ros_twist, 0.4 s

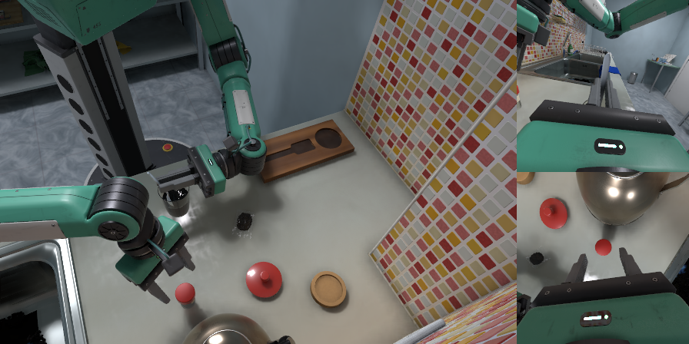R 598 -373 103, 34 2 -94, 3 -100 -1, 62. L 445 -237 122, -47 -88 8, -88 47 0, 10. Base. Camera 810 -491 755, -28 51 -81, 83 56 7

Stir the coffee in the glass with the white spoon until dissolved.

right_twist: {linear: {x: 0.000, y: 0.002, z: 0.001}, angular: {x: 0.00, y: 0.00, z: 0.00}}
right_gripper: {position: 0.062}
left_twist: {linear: {x: 0.001, y: 0.047, z: 0.000}, angular: {x: 0.00, y: 0.00, z: 0.00}}
left_gripper: {position: 0.007}
cmd_vel: {linear: {x: 0.000, y: 0.000}, angular: {z: 0.000}}
